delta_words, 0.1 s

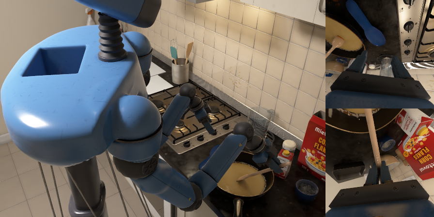R 436 877 904, 68 73 -11, 44 -27 86, 12. L 208 899 1217, 49 87 2, -4 0 100, 70. Base. Camera 1066, -1 55 84, 100 2 0

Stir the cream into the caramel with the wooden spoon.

R right 0 close 12 L right 0 B500500500
